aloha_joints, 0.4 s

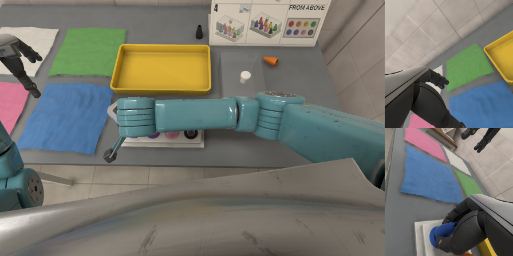R joints 51 0 -82 100 15 -82 55, 365 139 52, 0 0 -100, 82 57 0, 23, tips 15 25 124, 21 64 126, 4 62 125. L joints 29 19 6 122 14 -109 12, 482 330 182, 0 0 -100, -98 -19 0, 96, tips 15 12 123, 21 -106 124, 4 -106 125. Torso joints 334. Base. Head -9 66. Camera 118 -9 547, 40 -6 -91, -15 -99 0
[0.512, 0.331, 0.103, 2.132, 0.249, -1.910, 0.209, 1.00, 0.015, 0.012, 0.123, 0.021, -0.106, 0.124, 0.004, -0.106, 0.125, 0.890, -0.008, -1.424, 1.744, 0.265, -1.429, 0.962, 0.24, 0.015, 0.025, 0.124, 0.021, 0.064, 0.126, 0.004, 0.062, 0.125, 0.334, 0.000, 0.000, 0.000, -0.150, 1.149]

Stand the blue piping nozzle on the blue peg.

[0.512, 0.331, 0.104, 2.132, 0.249, -1.910, 0.208, 1.00, 0.015, 0.012, 0.123, 0.021, -0.106, 0.124, 0.004, -0.106, 0.125, 0.877, -0.002, -1.435, 1.723, 0.254, -1.395, 0.956, 0.09, 0.016, 0.031, 0.123, 0.020, 0.059, 0.125, 0.005, 0.060, 0.124, 0.334, 0.000, 0.000, 0.000, -0.151, 1.149]
